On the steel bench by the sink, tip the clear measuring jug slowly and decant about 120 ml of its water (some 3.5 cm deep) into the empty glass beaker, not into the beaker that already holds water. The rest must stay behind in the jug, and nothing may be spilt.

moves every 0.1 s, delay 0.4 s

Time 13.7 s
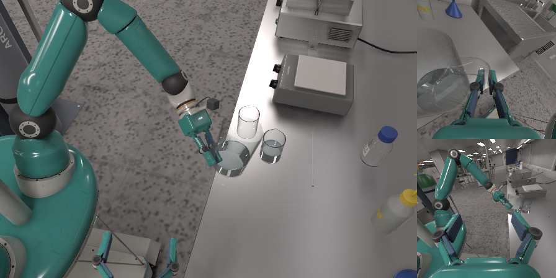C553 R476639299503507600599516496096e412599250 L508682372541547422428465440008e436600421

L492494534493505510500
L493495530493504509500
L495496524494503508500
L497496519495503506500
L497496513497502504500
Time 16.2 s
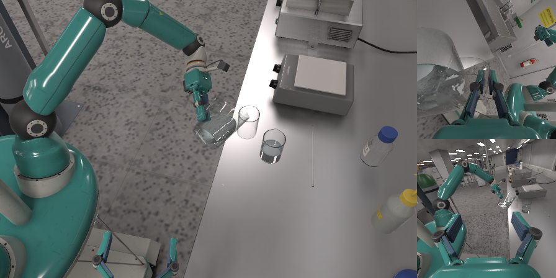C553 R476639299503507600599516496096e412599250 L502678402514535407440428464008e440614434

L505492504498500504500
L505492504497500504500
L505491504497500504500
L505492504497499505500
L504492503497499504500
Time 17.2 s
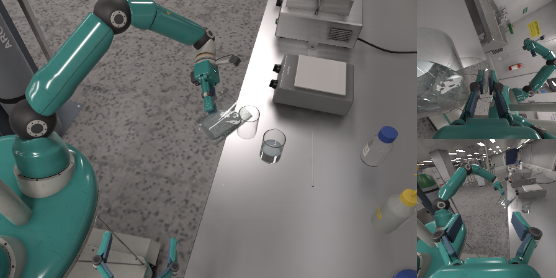C553 R476639299503507600599516496096e412599250 L507672405509528404453417472008e445620435

L501496501499500501500
L501496501499500501500
hold
L500497501500500500500
L500497500500500500500
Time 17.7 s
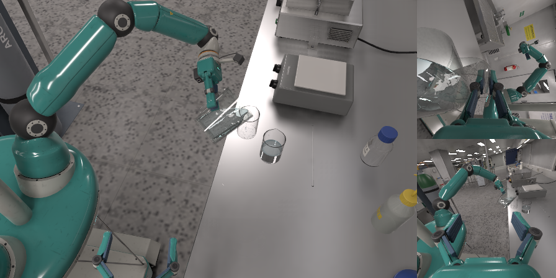C553 R476639299503507600599516496096e412599250 L508670406507525403457413474008e446622435

L500497500
L500497501499500501500
L500497501
L500497501
L500496500500500500500
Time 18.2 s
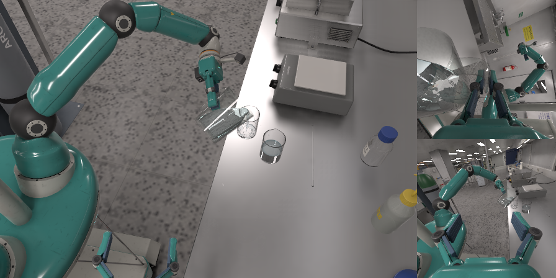C553 R476639299503507600599516496096e412599250 L509670406507524403458413475008e447622435

hold
L500497500500500500500
L500497501499500501500
hold
L500497501
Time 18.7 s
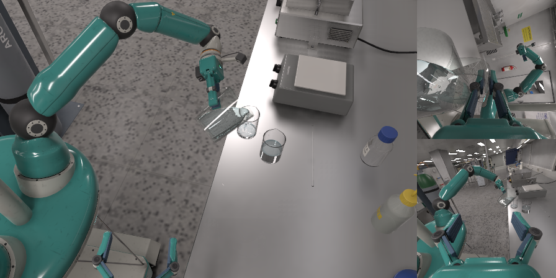C553 R476639299503507600599516496096e412599250 L509669407507524403460412476008e447623435

L500496501500500500500
hold
L500497500
L500497500500500501500
L500497501499500501500
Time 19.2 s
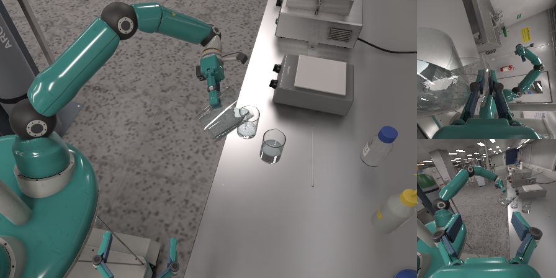C553 R476639299503507600599516496096e412599250 L510669407506523403461411477008e448624435

L500497501
L500497501
L500497500500500501500
L499497500
L499497500
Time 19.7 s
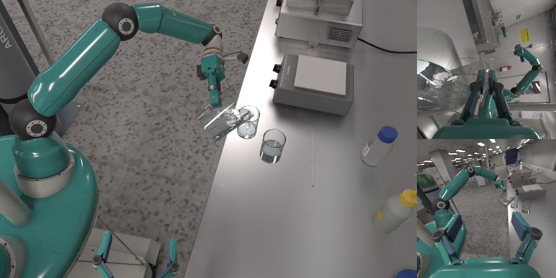C553 R476639299503507600599516496096e412599250 L510668407506522403462410478008e448624435

L500497501
hold
hold
hold
hold
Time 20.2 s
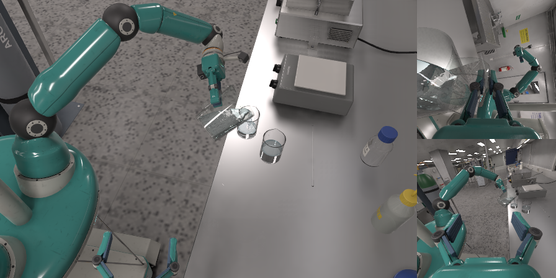C553 R476639299503507600599516496096e412599250 L511668407506522403463410478008e448625435

L499498500499500500500
hold
L500497501500500501500
hold
L500497500
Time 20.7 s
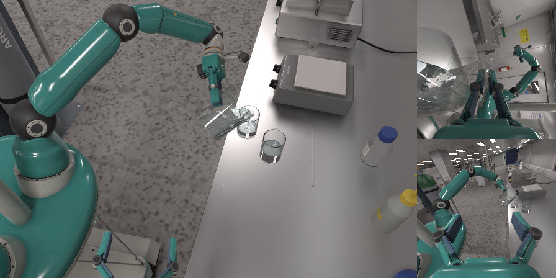C553 R476639299503507600599516496096e412599250 L511668407506521402463409478008e449625435

L500497500499500500500
hold
L498499500500500499500
L497501499501500498500
L496502499502500497500
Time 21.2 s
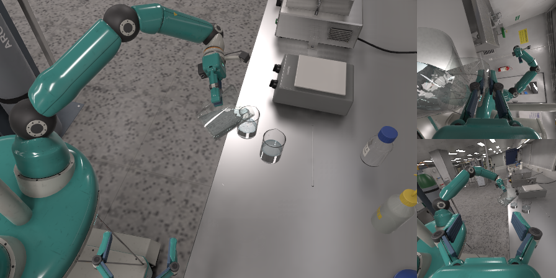C553 R476639299503507600599516496096e412599250 L511667408505521402465409479008e449625435

L494504498503500496500
L493505496504500494500
L492506496505500492500
L491507496505500492500
L491508496505500492500
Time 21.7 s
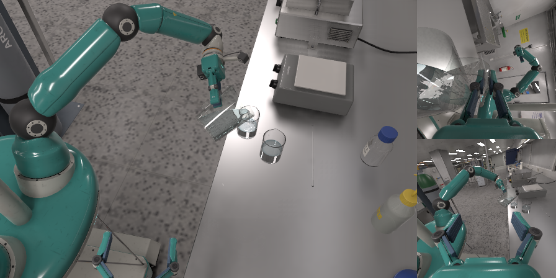C553 R476639299503507600599516496096e412599250 L510669407506523403461411477008e448624435

L491508495505500492500
L491506495505500492500
L491506496505500493500
L492504497504501495500
L494503497502501497500
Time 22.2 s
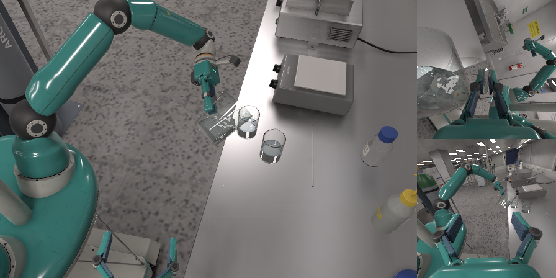C553 R476639299503507600599516496096e412599250 L506674404511530405449420469008e444618435

L496501498501500498500
hold
L499498500501500499500
hold
L499498500500500499500
